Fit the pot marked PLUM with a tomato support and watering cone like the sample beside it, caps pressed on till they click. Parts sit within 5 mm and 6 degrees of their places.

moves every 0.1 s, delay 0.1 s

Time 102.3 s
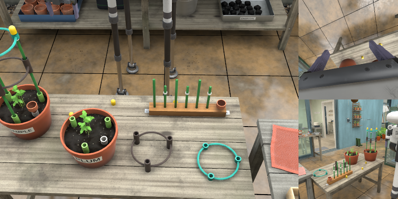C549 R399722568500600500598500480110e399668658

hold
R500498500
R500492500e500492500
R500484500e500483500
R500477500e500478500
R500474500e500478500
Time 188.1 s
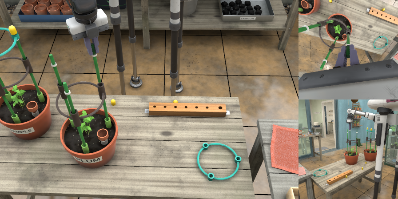C549 R451675450499600500589501546010e413638529

R500506500
R501511501
R501515501
R500515500
R500515500
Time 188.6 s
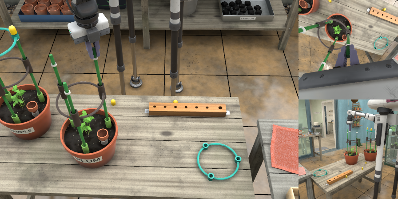C549 R451680451499600500589501546010e412642529

R500515500e497505502
R500514500e497504502
R500511500e498504501
R500506500
R500502500
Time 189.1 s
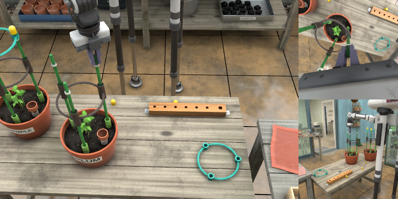C549 R451687451499600500589501546010e411644530

hold
hold
R500501500500500500522
hold
hold
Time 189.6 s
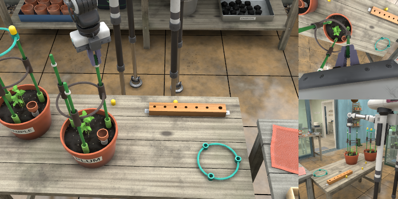C549 R451687451499600500589501546012e411644530

hold
hold
R500499500
hold
hold
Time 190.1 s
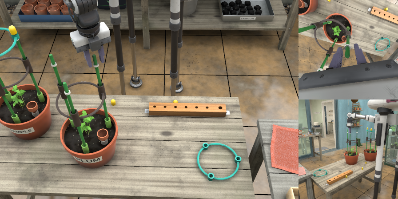C549 R451687451499600500589501546032e410644530

hold
R500490500
R501479498500499500514
R507473489500496500500
R514476479500493500500
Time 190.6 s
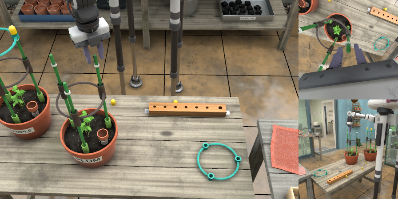C549 R452679449499600499588501548032e413641527

R523491467500489500500e528495469
R529508460500486500500e533503463
R535521464500484500500e531511465
R537530473499482500500e524516473
R538538486499482500500e515520481
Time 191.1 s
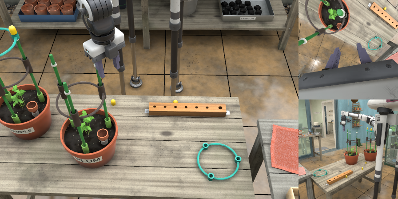C549 R468684432500600500572500570046e428644511

R537542496499483500500e509521486
R536543502500484500500e507522488
R536543504500484500500e507520490
R537544504499484500500
R536543504499484500500
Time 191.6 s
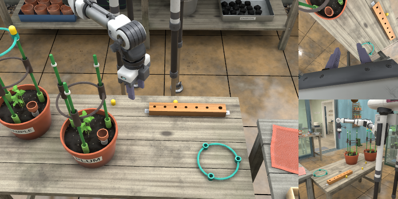C549 R487707432500600499547501588046e433655504

R536543504500484500500
R536544504500484500500e516521488
R536544504500484500500e518521488
R535543505500484500500e520521488
R535544505500484500500e521522489
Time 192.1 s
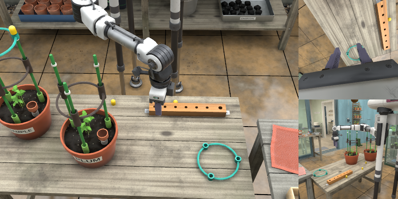C549 R507730434500600500519500598046e442667497

R535544505500483500500
R535544505500483499500
R535544506499483499500e524521492
R534544506499483500500
R534544506500483500500
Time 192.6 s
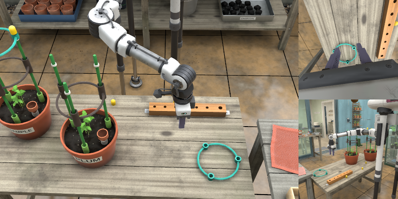C549 R526754437500600499487501599046e456680493

R534544506500483500500
R535544506500483500500e533522497
R535544506499484500500e535521498
R534544506499484500500e535521501
R530544505500485500500
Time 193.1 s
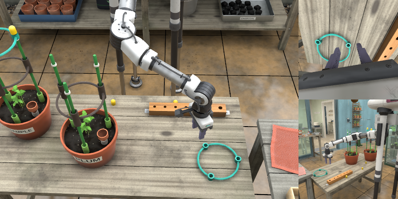C549 R544778441500600500457500590046e474692491

R525542504500487500500
R515534503499492500500
R506523501
R501511500
hold
